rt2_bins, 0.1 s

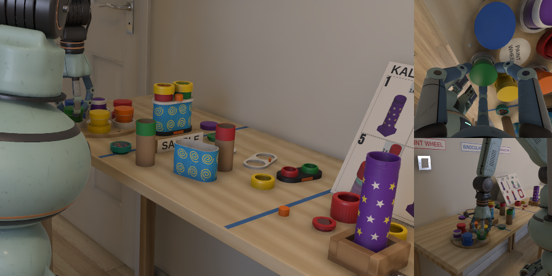R 219 277 56, 1 1 -100, 63 -77 0, 44, tips 0 -30 145, 27 16 145, -25 14 145. Base. Camera -523 -990 451, 66 68 -30, 73 -68 6

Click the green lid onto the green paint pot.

0 128 128 130 128 128 128 216 128 109 137 151 142 143 105 141 143 128 128 128
